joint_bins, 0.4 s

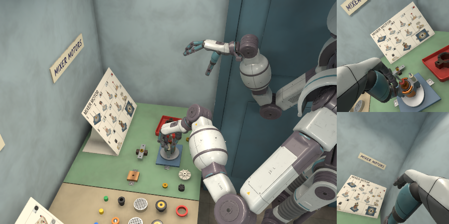R joints 39 5 -23 135 0 -89 24, 628 -8 423, 54 21 -81, 82 9 57, 119, tips 21 -14 152, 30 130 154, 6 130 154. L joints 34 48 -39 121 15 -90 68, 606 276 114, 3 5 -100, -92 -39 -5, 3, tips 22 -46 153, 34 -69 154, 9 -70 154. Torso joints 556. Base. Camera 86 1158 1156, 40 -66 -63, -85 -52 1

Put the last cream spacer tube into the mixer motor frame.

128 128 128 128 128 128 128 255 128 128 128 128 128 128 128 128 128 128 128 127 127 127 130 129 0 127 128 128 128 128 128 128 128 128 128 128 128 128
